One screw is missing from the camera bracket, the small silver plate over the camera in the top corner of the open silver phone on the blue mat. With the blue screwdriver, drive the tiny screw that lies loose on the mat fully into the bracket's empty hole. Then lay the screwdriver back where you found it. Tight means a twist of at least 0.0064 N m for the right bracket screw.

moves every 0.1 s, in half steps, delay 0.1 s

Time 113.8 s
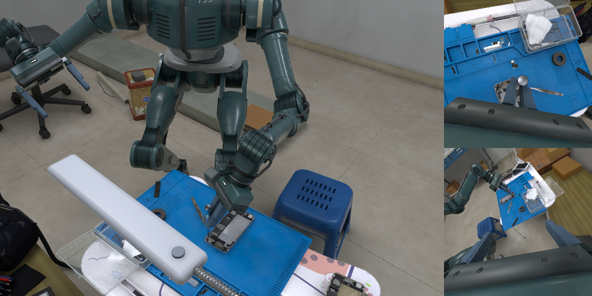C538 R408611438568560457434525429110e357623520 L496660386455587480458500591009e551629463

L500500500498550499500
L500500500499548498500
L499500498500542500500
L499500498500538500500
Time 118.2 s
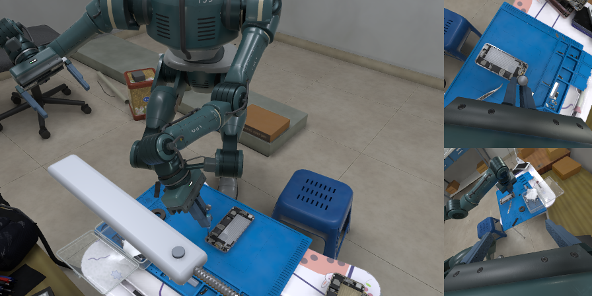C538 R408611438568560457434525429110e357623520 L496660386547587484467501406009e507620459

L501502502500526500500
L501502502501530502500
L500502500501532502500e530528511
L500502500502536499500
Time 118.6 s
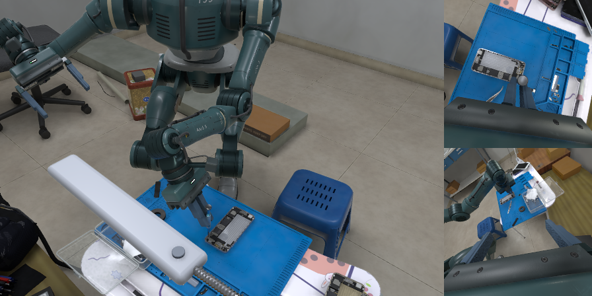C538 R408611438568560457434525429110e357623520 L496660386543587476450501414009e511626462

L500502500502538499500
L500502500500538500500
L500502500500540500500
L502502499500542500500
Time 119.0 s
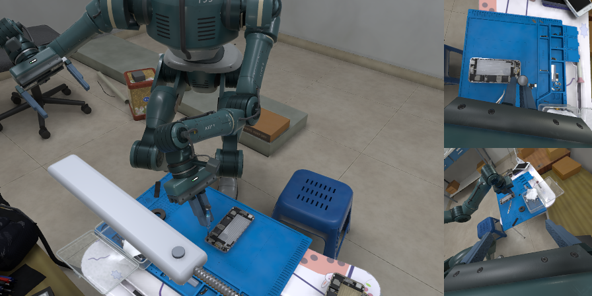C538 R408611438568560457434525429110e357623520 L496660386535587465429501430009e517631464

L502502499500544500500
L500500500500546500500
L500500500502548499500
L500500500500550500500
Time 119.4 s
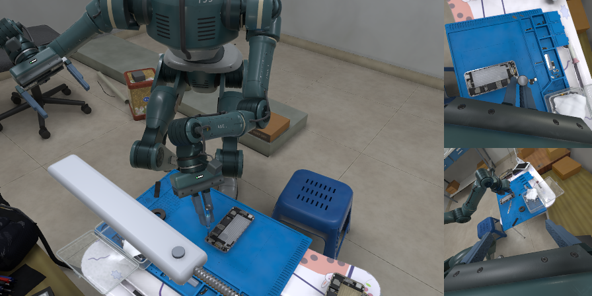C538 R408611438568560457434525429110e357623520 L496660386522587456410501456009e525636467

L502500499500554500500
L502500499500556500500
L502500499501558502500
L500500500501560502500e554498502
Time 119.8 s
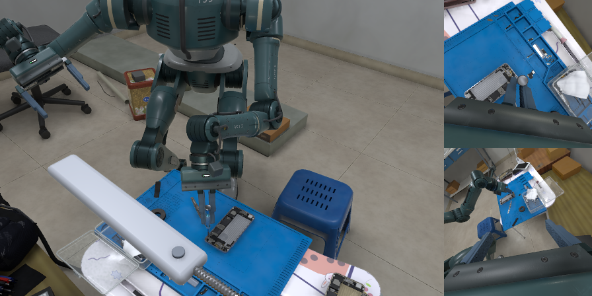C538 R408611438568560457434525429110e357623520 L496660386504587451400501494009e535638469

L502500499500562500500
L500500500500560500500
L500500500500558500500
L499500498500556500500
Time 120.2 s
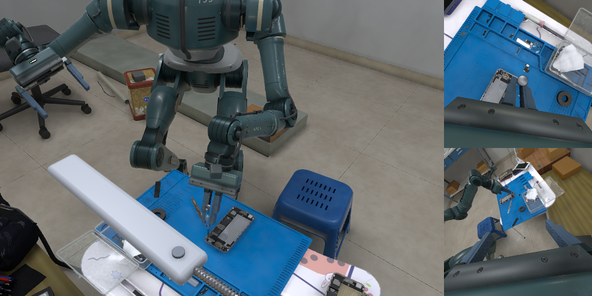C538 R408611438568560457434525429110e357623520 L496660386485587453405501532009e545638470

L501500498500556500500
L502500499500554500500
L502500499500552500500
L500500500500550500500
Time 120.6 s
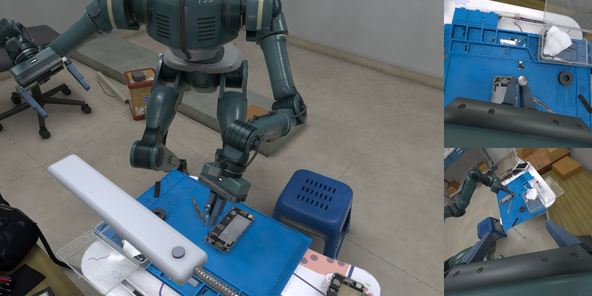C538 R408611438568560457434525429110e357623520 L496660386466587465428501570009e551634468

L500500500500552500500
L500500500500552500500
L500500500500550500500
L500500500500550500500
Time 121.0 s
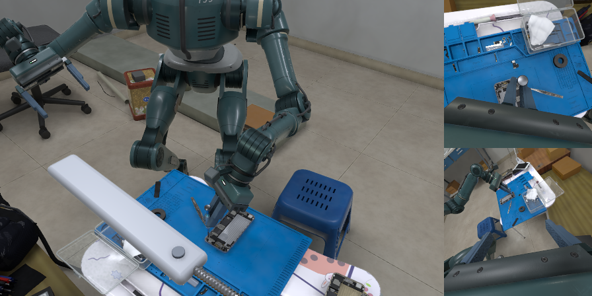C538 R408611438568560457434525429110e357623520 L496660386456587479458500591009e552630464

L500500500498550501500
L500500500498550501500
L500500500500548500500
L500500500500542500500
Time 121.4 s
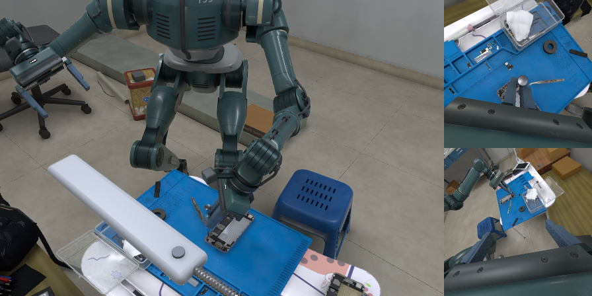C538 R408611438568560457434525429110e357623520 L496660386451587496493500600009e550624459

L500500500500538500500
L500500500499532498500
L499500498499526498500
L500500500500518500500
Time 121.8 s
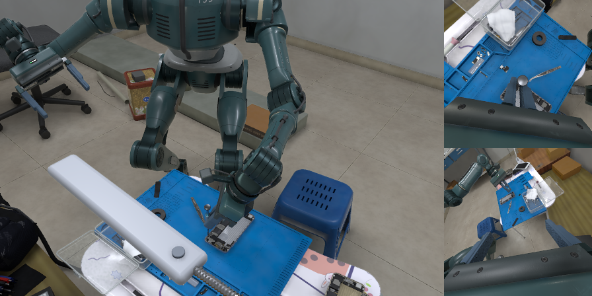C538 R408611438568560457434525429110e357623520 L496660386451587508516500599009e545617453

L500500500500512500500
L502496499498506501500
L500492500500500500500
L500492500500484500500
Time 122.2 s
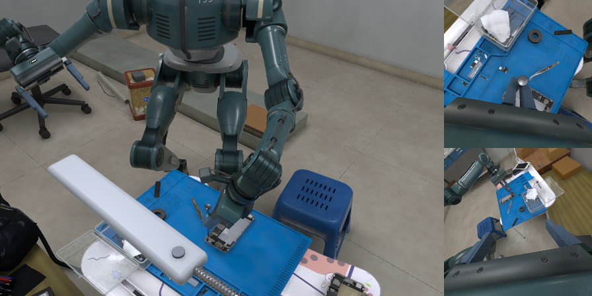C538 R408611438568560457434525429110e357623520 L496660386453587512526500597009e542614451

L500492500500466500500
L501496502500442500500
L498498501500422500500
L498500501500406500500
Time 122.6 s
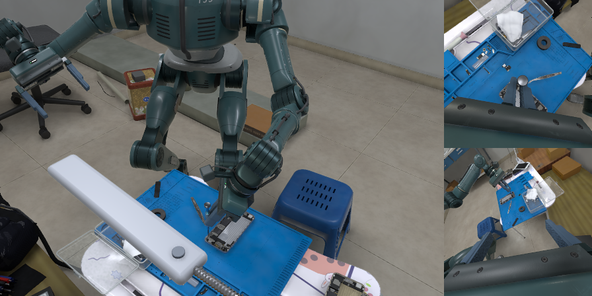C538 R408611438568560457434525429110e357623520 L496658386451587497496501600009e548620456

L499500498501398502500
L500498500501394502500
L500498500502392499500
L498500501502392499500
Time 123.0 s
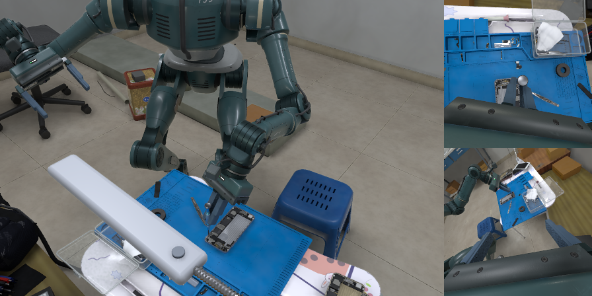C538 R408611438568560457434525429110e357623520 L496658386465587465431501572009e553631466

L498502501500392500500
L499502502500390500500
L498500501500390500500
L500500500500390500500
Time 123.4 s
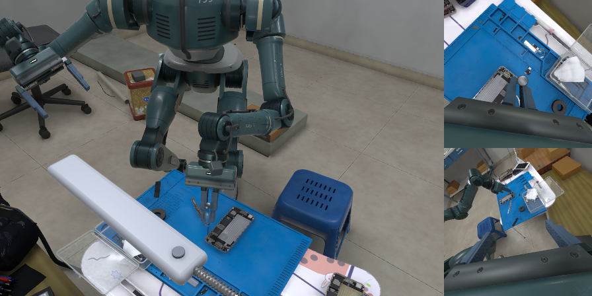C538 R408611438568560457434525429110e357623520 L496658386499587451400501503009e542637468

L500500500499392498500
L500500500499394498500
L500500500499396498500
L500500500500410500500
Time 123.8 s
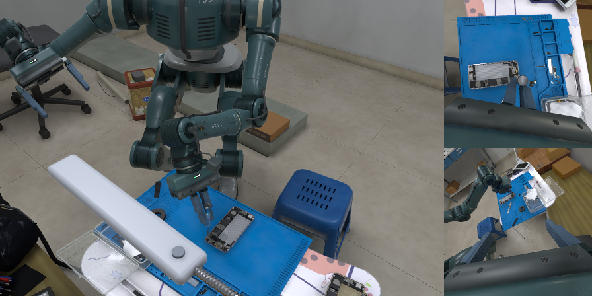C538 R408611438568560457434525429110e357623520 L496659386530587462420501440009e522633465

L500500500500426500500
L502502499498444501500
L499504498498460501500
L499504498500480500500
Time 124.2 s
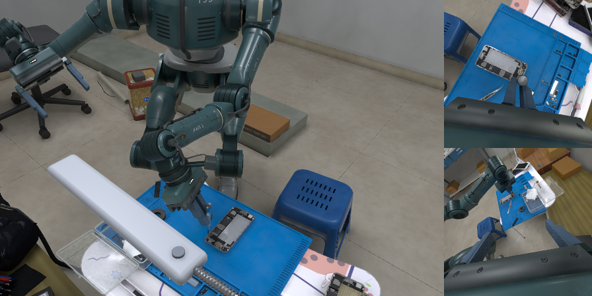C538 R408611438568560457433525429110e357623520 L496659386547587485468501405009e509621459

L502504499
L502506499500500500500
L500506500
hold
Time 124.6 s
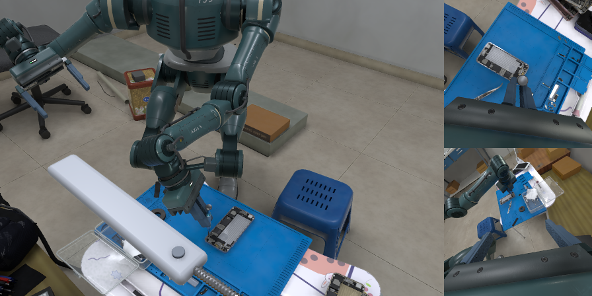C538 R408611438568560457434525429110e357623520 L496660386548587488473501404009e507618458

L500502500
L500502500
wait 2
L500502500500504500500
L500502500500508500500
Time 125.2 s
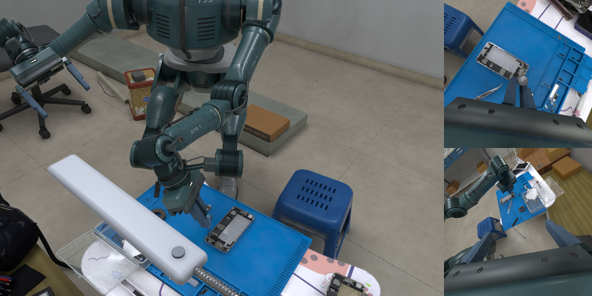C538 R408611438568560457434525429110e357623520 L496660386548587487473501404009e507618458

L500502500500512500500
L500502500500516500500
L502502499500522500500
L502502501501526502500
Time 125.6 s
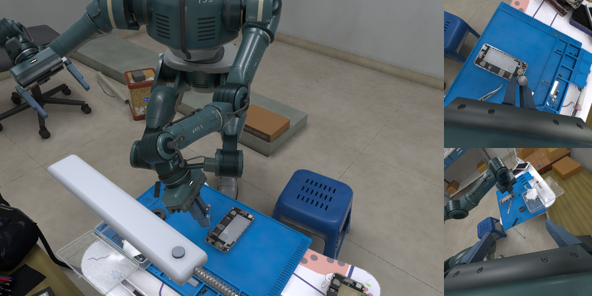C538 R408611438568560457434525429110e357623520 L496660386547587483465501406009e509621459

L502502501500530500500
L500502500500532500500
L500502500502534499500
L500502500502536499500
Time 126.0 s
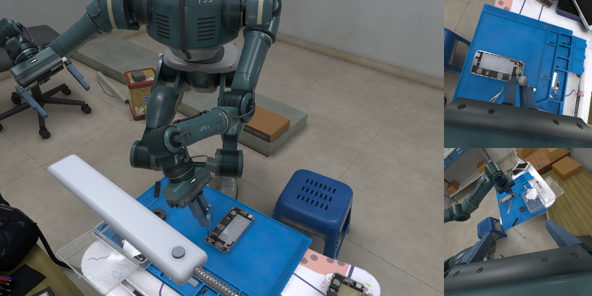C538 R408611438568560457434525429110e357623520 L496660386541587473444501417009e513627462

L502502499500540500500e538526510
L502502499500540500500
L502502499501542502500
L500502500501544502500
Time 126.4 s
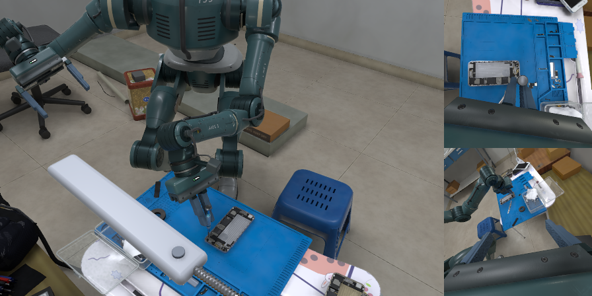C538 R408611438568560457434525429110e357623520 L496660386533587463423501436009e520632465

L500502500500546500500
L500500500500548500500
L500500500502550499500
L502500499500554500500
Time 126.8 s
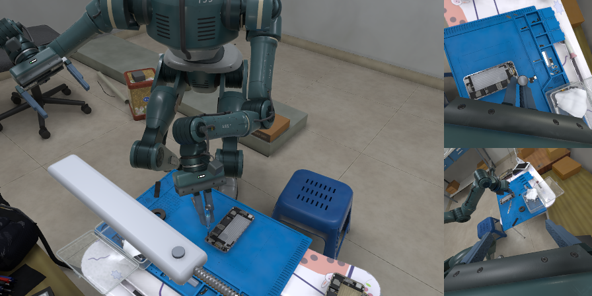C538 R408611438568560457434525429110e357623520 L496660386518587454406501465009e528636467

L500500500500558500500
L500500500500560500500
L500500500500560500500e554496502
L502500499500562500500
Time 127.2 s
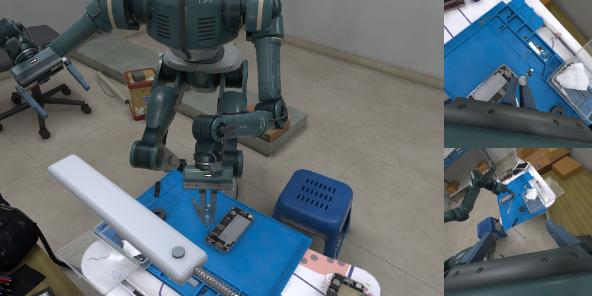C538 R408611438568560457434525429110e357623520 L496660386498587451400501506009e538638469

L501500498500560500500
L501500498501558502500
L502500499500556500500
L500500500500556500500
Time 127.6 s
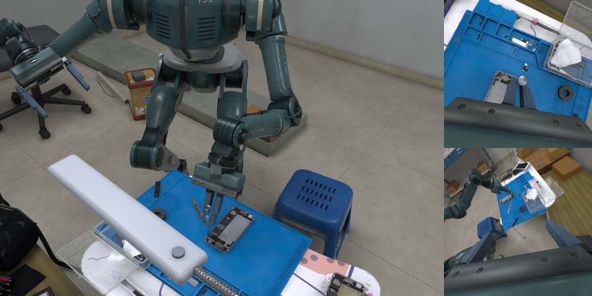C538 R408611438568560457434525429110e357623520 L496660386477587457412500547009e548636469

L498500501500554500500
L502500499500552500500
L502500499500550500500
L500500500500550500500
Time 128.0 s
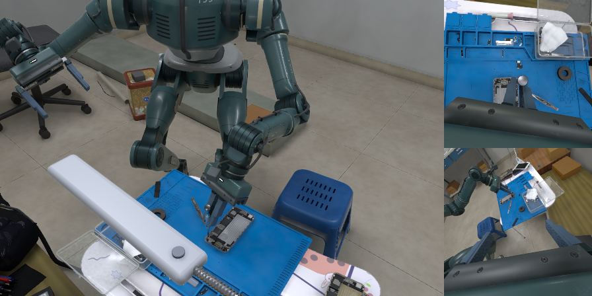C538 R408611438568560457434525429110e357623520 L496660386463587468436501577009e553633467

L498500501500550500500
L500500500500550500500
L500500500500550500500
L500500500500550500500
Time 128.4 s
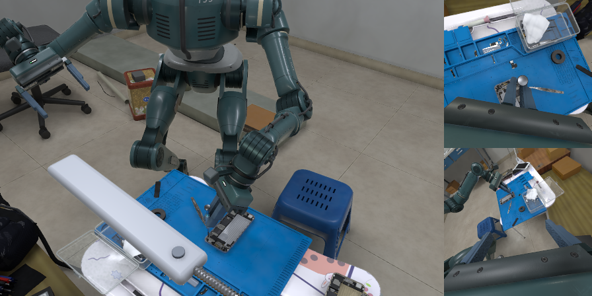C538 R408611438568560457434525429110e357623520 L496660386454587484467500594009e553628462

L499500498498548501500
L501500498498546501500
L500500500500544500500
L500500500500538500500
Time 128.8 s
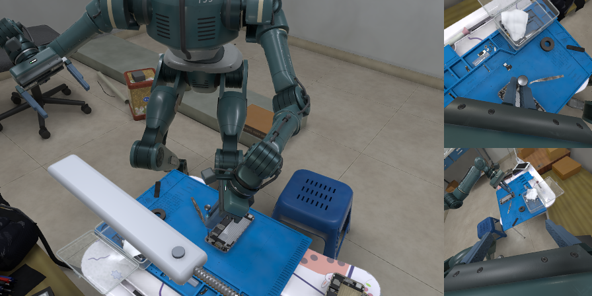C538 R408611438568560457434525429110e357623520 L496660386451587498497500600009e549622457

L500500500499532498500
L500500500498526499500
L500500500500518500500
L500500500500512500500
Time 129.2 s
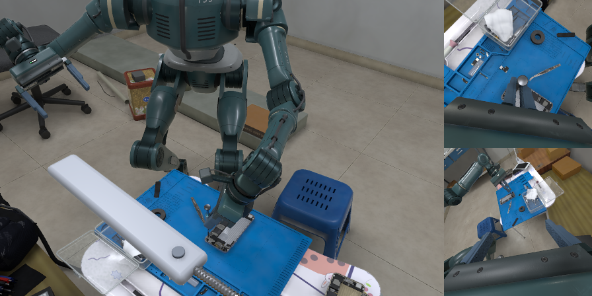C538 R408611438568560457434525429110e357623520 L496660386452587510522501597009e544616452

L500496500500506500500
L502494499500500500500
L502492499500484500500
L500492500500466500500
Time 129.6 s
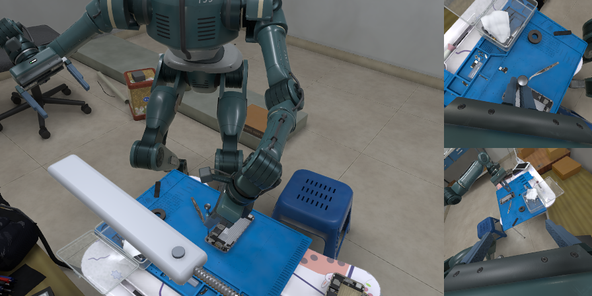C538 R408611438568560457434525429110e357623520 L496659386452587512525500597009e543614451

L498494501500442500500
L498496501500422500500
L500500500500406500500
L500500500501398502500
